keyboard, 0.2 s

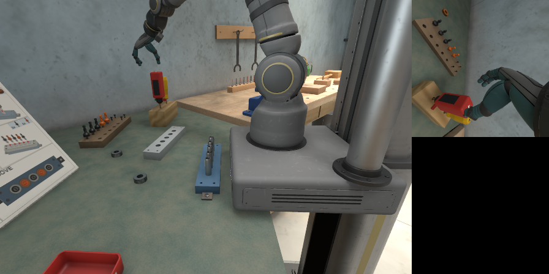R -222 39 847, 8 87 49, -99 0 16, 62, tips 12 2 104, 20 76 105, 6 77 105. Base. Camera 1167, -2 39 92, 100 4 0

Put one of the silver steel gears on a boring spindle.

> d7 r8 w26
